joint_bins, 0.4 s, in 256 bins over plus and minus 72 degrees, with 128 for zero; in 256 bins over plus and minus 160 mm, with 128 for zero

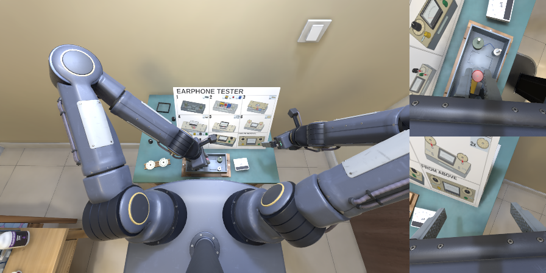R joints 39 20 7 134 53 3 65, 358 -303 906, 39 18 -91, 42 -91 0, 110. L joints 7 59 34 136 64 -31 53, 283 -7 859, 7 -37 -92, -97 -25 2, 19. Torso joints 569. Base. Head 0 63. Camera 35 -1 1563, 45 0 -89, 0 -100 0

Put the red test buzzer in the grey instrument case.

128 128 128 128 128 128 128 255 128 140 122 122 120 125 130 0 128 128 128 128 128 128
